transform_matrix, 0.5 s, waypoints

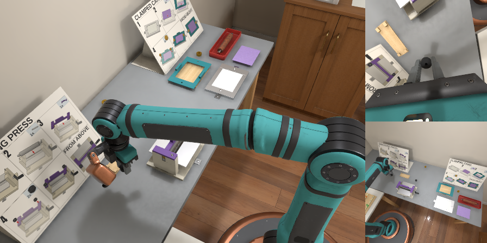R 609 93 934, 0 0 -100, -96 29 0, 26. Camera 176 519 1795, 31 -59 -75, -89 -46 -1
matrix: -0.289 -0.957 0.002 0.609 -0.957 0.289 0.003 0.093 -0.004 -0.001 -1.000 0.934; gripper: 0.026

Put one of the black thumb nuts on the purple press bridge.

matrix: -0.250 -0.968 -0.001 0.528 -0.968 0.250 -0.002 -0.002 0.002 0.001 -1.000 0.956; gripper: 0.000
